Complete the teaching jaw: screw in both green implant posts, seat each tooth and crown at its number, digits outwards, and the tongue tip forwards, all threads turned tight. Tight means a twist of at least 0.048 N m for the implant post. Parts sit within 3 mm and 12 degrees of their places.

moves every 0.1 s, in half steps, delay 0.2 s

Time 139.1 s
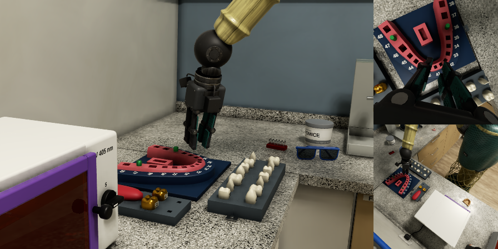C513 R509565498486596522584500554024e593422460

R522500453504412510500
R521500457501418510500
R519498459501422510500
R519498461498426510500
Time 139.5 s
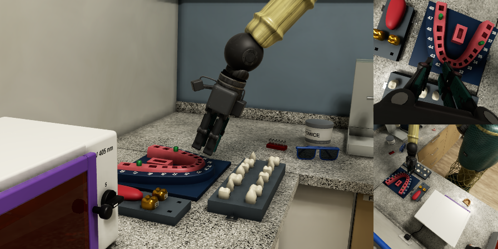C513 R514565486467594509527500596024e616425474

R519500461498426510500
R520502463497426508500e589628587
R521500460494424508500
R521502460493422507500
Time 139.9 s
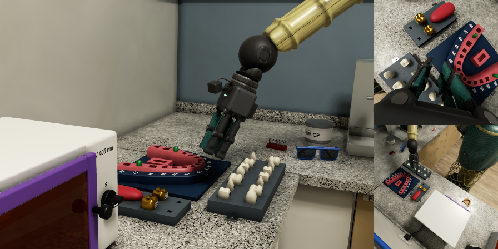C513 R518564477461591488470500595024e639444495

R524506457493420507500
R522510456491422505500
R517522466491438502500
R513534475493456501500e481556517
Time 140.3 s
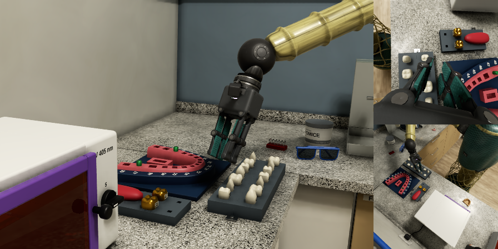C513 R523565468471588463422500562024e649467507

R506530486496476501500e485536511
R502516496497492500500e494516505
hold
hold
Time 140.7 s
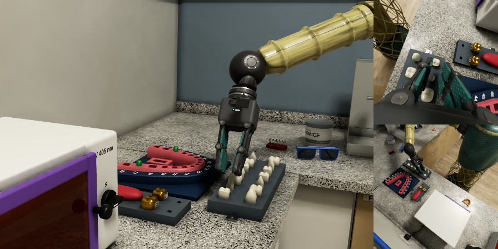C513 R525571463482586453407501538024e647478510

R499500499500500500500
hold
R500502500
R500508500
R501516501
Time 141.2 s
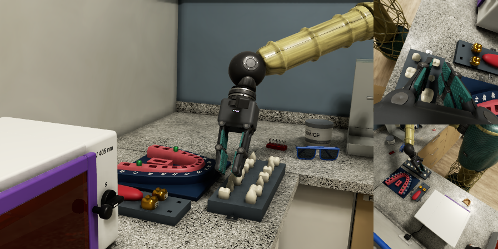C513 R525571463482586453407501537024e646479511

R501526501499500501500
R500532500
R499530499
R499522499
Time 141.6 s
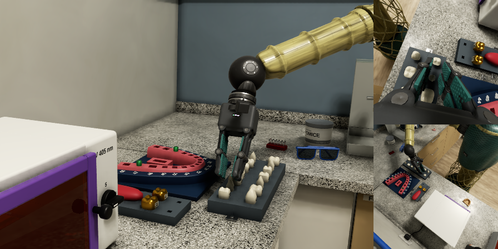C513 R525575463482586452407501537024e646481511

R501512499
hold
hold
hold
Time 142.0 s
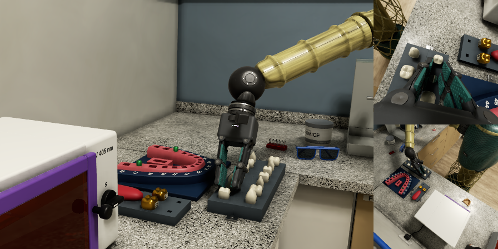C513 R525580463482586452407501537024e645483512

R499498499500500500476
hold
hold
hold
